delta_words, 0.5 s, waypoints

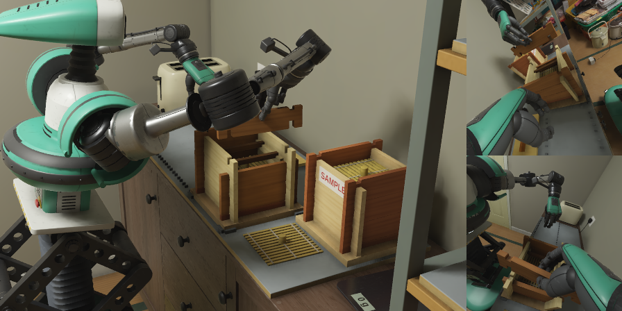R 66 539 1445, -32 94 -16, -35 4 94, 8, tips 15 37 124, 23 59 126, 5 59 125, -10 40 66, -22 39 59. L -96 615 1698, -1 100 0, -73 0 68, 27, tips 15 -26 125, 24 -67 126, 6 -68 126, -10 -40 66, -21 -39 59. Base. Camera 842, 0 41 91, 100 0 0

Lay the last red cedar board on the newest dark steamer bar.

R right 1 down 44 away 3 tipaway 1 ccw 7 close 8t501511496i499494498m500495498r500500499l500500500 L right 0 open 1t500501500i499501500m500500500r500500500l500500500 B500500500
